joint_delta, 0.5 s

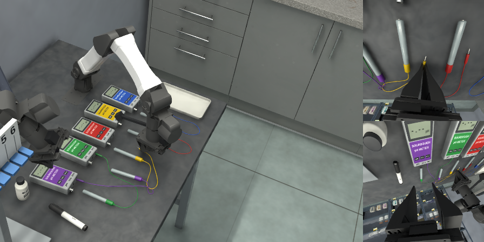R joints 40 -31 125 53 96 30, 235 -147 144, 47 26 -84, -20 96 19, 40. L joints 27 36 81 61 91 16, 400 119 17, 4 0 -100, 19 98 0, 5. Camera 802 -850 1215, -20 68 -71, 91 39 12

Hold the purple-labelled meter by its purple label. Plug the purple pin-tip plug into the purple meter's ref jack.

L486488530487505619495
